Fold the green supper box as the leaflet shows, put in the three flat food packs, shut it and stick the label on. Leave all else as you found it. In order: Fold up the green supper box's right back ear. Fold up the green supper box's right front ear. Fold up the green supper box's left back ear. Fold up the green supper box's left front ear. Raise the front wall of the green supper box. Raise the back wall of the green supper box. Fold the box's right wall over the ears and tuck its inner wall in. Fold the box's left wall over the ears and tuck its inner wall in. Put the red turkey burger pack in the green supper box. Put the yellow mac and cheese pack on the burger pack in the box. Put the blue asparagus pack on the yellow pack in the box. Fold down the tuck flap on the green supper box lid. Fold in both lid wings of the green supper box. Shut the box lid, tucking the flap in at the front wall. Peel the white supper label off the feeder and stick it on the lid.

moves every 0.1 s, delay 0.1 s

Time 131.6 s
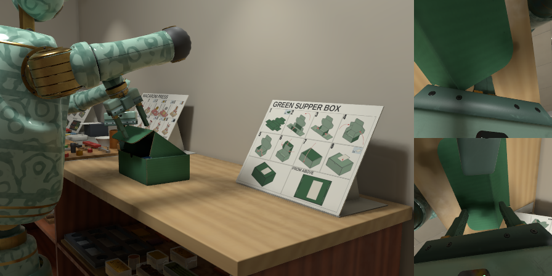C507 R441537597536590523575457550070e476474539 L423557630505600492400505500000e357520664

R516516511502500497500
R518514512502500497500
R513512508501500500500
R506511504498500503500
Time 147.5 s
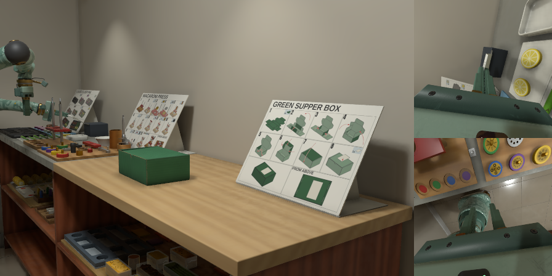C507 R293536744500600500555500417030e315469676 L300547871590525535477597491000e178524868

L457476479501503499500
L453483481500509498500
L450490483500513497500
L449495485501514497500
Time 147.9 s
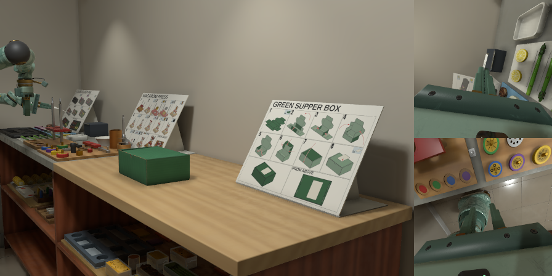C507 R293536744500600500555500417030e315469676 L280534861593524529478597493000e162517871

L451498486501514497500
L456499487500513497500
L460500488500512498500
L463501489501511499500
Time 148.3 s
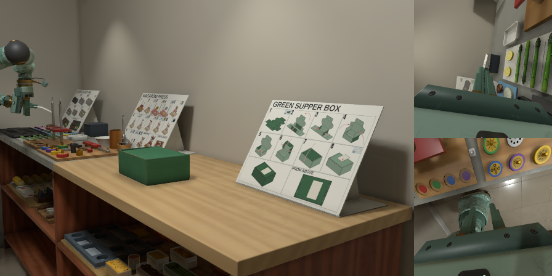C507 R293536744500600500555500417030e315469676 L259533856598519511481598497000e138503867

L465501489501510499500
L466501489500510498500
L466500489500510498500
L465500489500511498500
